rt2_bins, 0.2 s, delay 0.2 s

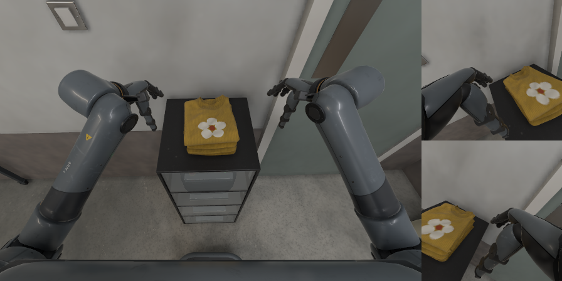R 534 -201 1111, 9 27 -96, 99 5 11, 96, tips 17 -13 122, 29 104 124, 6 107 125, -18 107 121. L 523 165 1112, 11 -27 -96, -99 -5 -10, 96, tips 17 13 122, 29 -106 123, 6 -107 125, -18 -107 121. Base. Head 0 55. Camera 122 0 1526, 57 0 -82, 0 -100 0

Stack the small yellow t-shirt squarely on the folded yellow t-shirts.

0 114 119 129 128 127 128 0 128 128 128 128 128 128 128 128 128 128 128 128 116 133 130 129 126 128 0 128 128 128 128 128 128 128 128 128 128 128 128 128 128 128 128 128
